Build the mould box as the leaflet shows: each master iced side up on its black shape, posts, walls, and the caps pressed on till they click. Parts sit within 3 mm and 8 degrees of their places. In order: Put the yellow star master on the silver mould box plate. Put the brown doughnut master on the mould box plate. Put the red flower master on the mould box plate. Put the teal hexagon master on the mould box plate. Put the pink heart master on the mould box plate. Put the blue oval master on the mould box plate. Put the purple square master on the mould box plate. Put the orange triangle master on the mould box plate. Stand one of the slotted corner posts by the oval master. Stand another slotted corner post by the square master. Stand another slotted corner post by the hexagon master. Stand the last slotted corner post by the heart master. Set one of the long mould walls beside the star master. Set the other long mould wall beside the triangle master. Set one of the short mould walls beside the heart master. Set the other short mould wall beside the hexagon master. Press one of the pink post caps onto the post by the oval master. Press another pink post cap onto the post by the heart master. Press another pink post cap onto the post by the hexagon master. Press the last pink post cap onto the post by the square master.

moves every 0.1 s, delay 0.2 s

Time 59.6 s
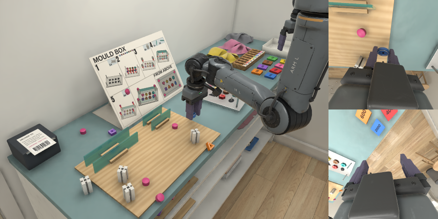C535 R649619553500600500598500521094e680575469 L530653465500600500571500570033e575596388

L546500540500491499500
L547500541500492499500
L547500541500492500500
L546500540500493500500
L544499539501495500500
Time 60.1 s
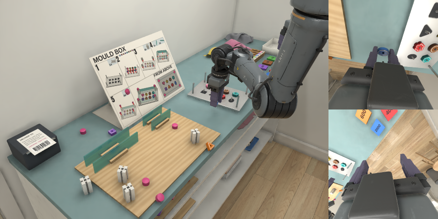C535 R649619553500600500598500521094e680575469 L559653490500600499557501582033e574595406

L536499532
L526501523
L514504512
L506506504500500499500
L501505501
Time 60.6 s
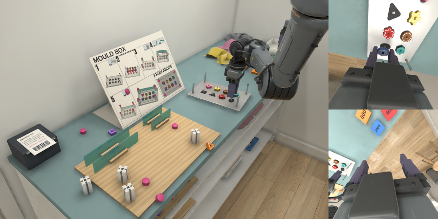C535 R649619553500600500598500521094e680575469 L576654505499600500553500585033e580591419

L500503500
hold
hold
hold
hold
hold
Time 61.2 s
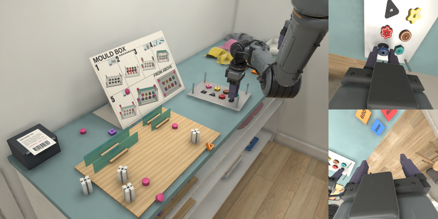C535 R649619553500600500598500521094e680575469 L577656505500600500553500585033e583591420

L500501500
L500502500500501500500
L500504500
L499505500
L500505500
L500505500
L500506500
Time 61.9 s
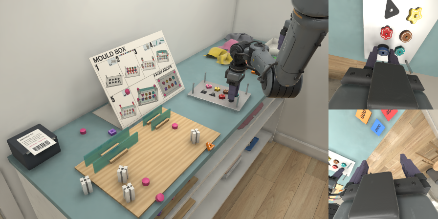C535 R649619553500600500598500521094e680575469 L577657505500600500554500584033e584591420

L500506500
L500505500
L500505500
L500504500
L500502500
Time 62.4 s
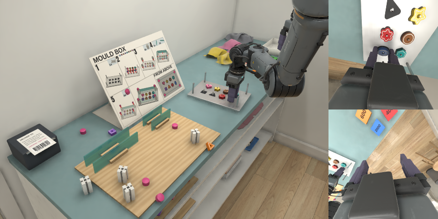C535 R649619553500600500598500521094e680575469 L577661505500600500554500584033e585590421

hold
hold
L500500500500501500514
L500500500500501500507
hold
hold
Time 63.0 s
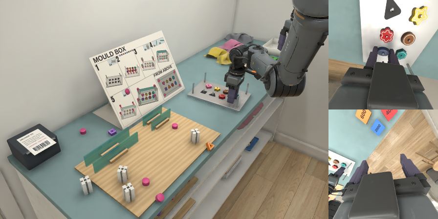C535 R649619553500600500598500521094e680575469 L577661505500600500555500584033e586590421

hold
hold
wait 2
L500495500500499500500
L498488499500498500500
L490476495500493500500
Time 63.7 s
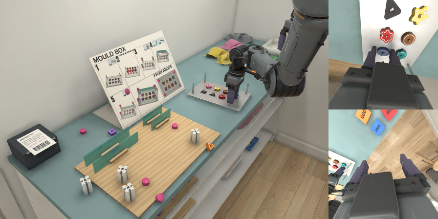C535 R649619553500600500598500521094e680575469 L577660505500600500554500584040e585591421

L480467490499485499500
L465471483499474498500
L453480477499465497493
L447490473499460496500
L444497473499457495500
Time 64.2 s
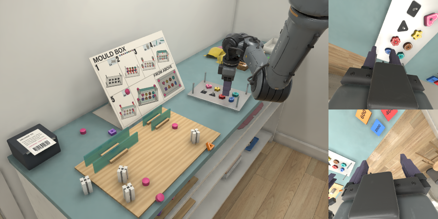C535 R649619553500600500598500521094e680575469 L562647498503600500519499598040e572592416

L444500473500457496500
L443500474501457497500
L443500473501457497500e498501493
L443500474502457497500e501500497
L442500474503457498500e501500503
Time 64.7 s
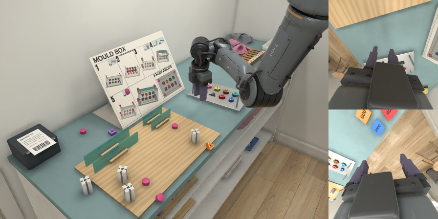C535 R649618553500600500598500521094e680575469 L531646484509599507440500580033e566593410

L442500474503458499500e499498509
L441500474503458499500e498495515
L440500474503457500500e496492523
L440500474503457501500e493488530
L440499473503457501500e489484534
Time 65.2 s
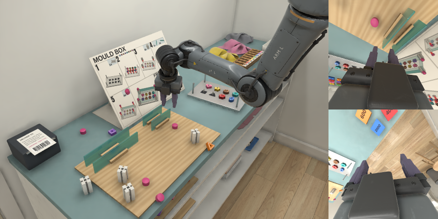C535 R649619553500600500598500521094e680575469 L498646469502598519401500510033e565591417

L440499473503458502500e483481534
L440500473503461502500e477479530
L443500473502469502500
L445499474501478502500
L456499480500489502500
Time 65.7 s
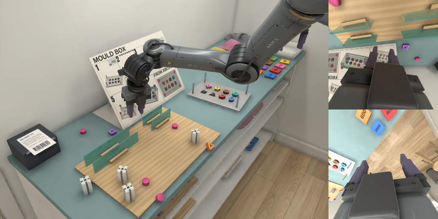C535 R649618553500600500598500521094e680575469 L466646454486597521420501440033e554581433

L470500487499496502500
L484504494
L494506499
L498505500
hold
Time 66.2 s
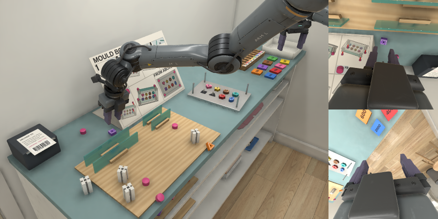C535 R649619553500600500598500521094e680575469 L451647447483597519427500432033e543576433

hold
hold
hold
L497503503
L494507506500499500500
L493515507
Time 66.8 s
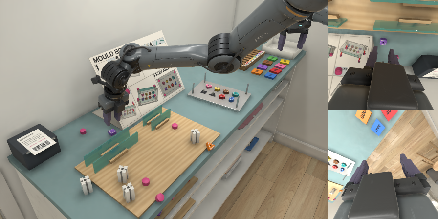C535 R649619553500600500598500521094e680575469 L451649448482597519427500432033e542575433

L495524505
L498528502
L500526501
L500518500
L500509500501499500467
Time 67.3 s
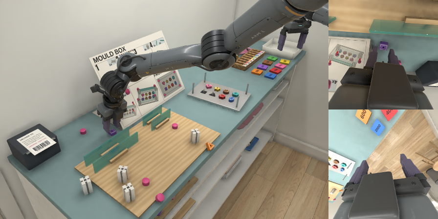C535 R649619553500600500598500521094e680575469 L449660450482597518427500431033e538573433

L500504500
L499501500500500500500
hold
hold
hold
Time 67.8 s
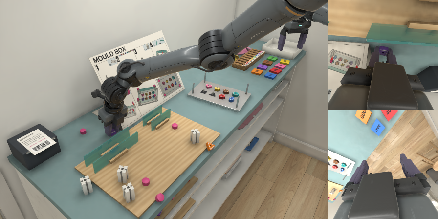C535 R649619553500600500598500521094e680575469 L448664450482597519428500431024e536573431

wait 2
L501496500
L501489500
L500477500
L501465501500501500500
L508458503499503500500e514507503
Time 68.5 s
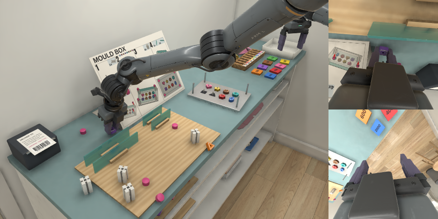C535 R649619553500600500598500521094e680575469 L449658450482597519428500431024e538573433

L517458508499507500500e517511498
L531467517500512499500e521514495
L542477526500517499500
L549489532500520499500
L551498535500521499500e527517488
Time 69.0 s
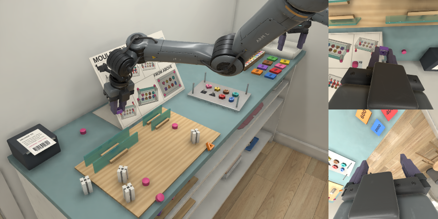C535 R649619553500600500598500521094e680575469 L461638457485597521417499444024e549579432

L551501537500521499500e526517485
L551501537500521499500
L550501538501522499500
L549501539501522499500
L549501539500521500500
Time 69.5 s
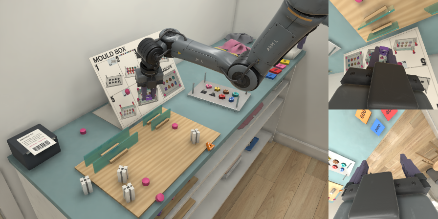C535 R649619553500600500598500521094e680575469 L489638477495597525402500482024e563587427

L548500539500521500500
L548500539500521499500
L547500539500521499500
L547500540501521500500
L547500540501521500500
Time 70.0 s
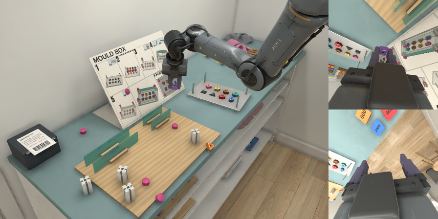C535 R649619553500600500598500521094e680575469 L513638496505597525402500518024e569587428

L547502539500518500500
L544505538500515500500
L540515535500510500500
L533526529500504500500
L522531519501501500500
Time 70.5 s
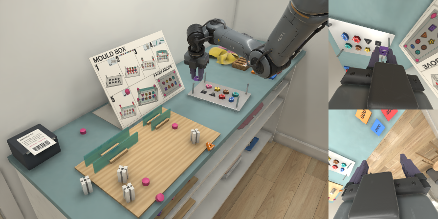C535 R649619553500600500598500521094e680575469 L541641519513597521414500551024e581580441

L511530510
L503522503
L500512500
L500505499
L500503499
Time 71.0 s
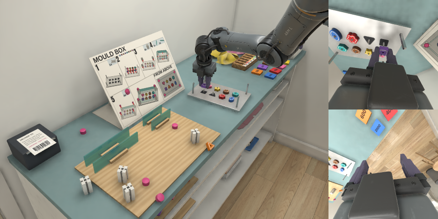C535 R649619553500600500598500521094e680575469 L547654525513597522415500552024e586575445

hold
L499501500
hold
hold
hold
hold
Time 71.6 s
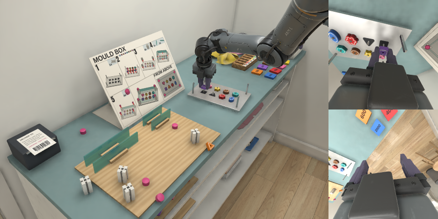C535 R649619553500600500598500521094e680575469 L547655525513597522415500552024e586575445

L500501500500501500500
L500503500
L500505500
L500505500
L500505500
L500505500
L500505500
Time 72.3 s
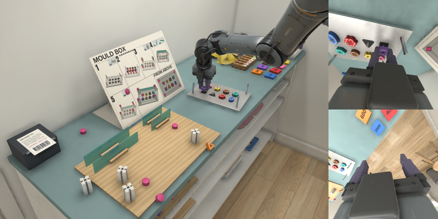C535 R649619553500600500598500521094e680575469 L547657525514597522415500553024e585575446

L500506500
L500506500
L500504500
hold
hold
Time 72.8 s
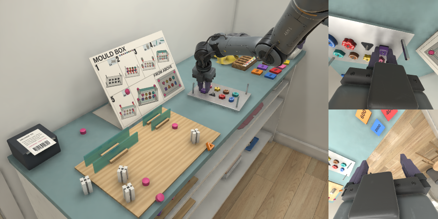C535 R649619553500600500598500521094e680575469 L547660525514597522415500553024e585575446

hold
L500500500500500500514
L500500500500500500507
hold
hold
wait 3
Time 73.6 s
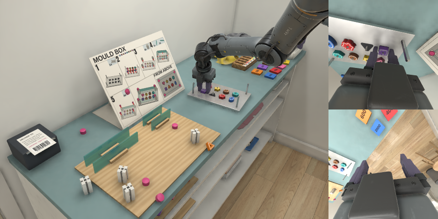C535 R649619553500600500598500521094e680575469 L547661525514597522415500553032e585575446

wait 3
L499495500
L499490499e502504495
L500492499e500509489
Le496512486
Le494513485
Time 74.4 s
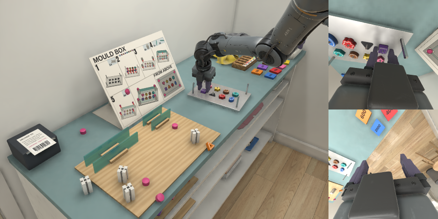C535 R649618553500600500598500521094e680575469 L547658525514597522415500553031e585576445

Le493512485
Le492510486
Le492509487
Le491508488
Le490507490
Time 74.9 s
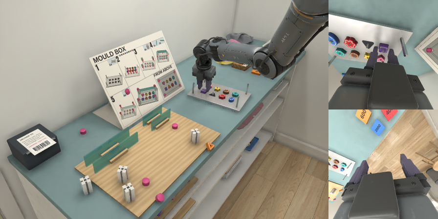C535 R649618553500600500598500521094e680575469 L547658525513597522415500553031e581583436

L500493495501500501511
L500481484501500503500
L500479468501500506500e508519459
L499488452501501509500
L498496442501501511500
